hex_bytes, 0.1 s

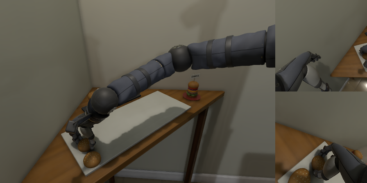R -191 416 404, -1 100 0, -87 -1 50, 48, tips 15 12 125, 24 75 126, 6 75 125, -10 41 63, -21 39 57. L -251 118 158, 0 100 0, 91 0 -40, 96, tips 15 12 123, 21 -106 124, 4 -106 125, -13 -107 122, -28 -104 102. Camera 443, -1 47 88, 100 1 0

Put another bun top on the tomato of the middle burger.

800800800800800800A8D800800800800800800800800800800800800800800800800800800800800800000800800800800800800800800800800800800800800800
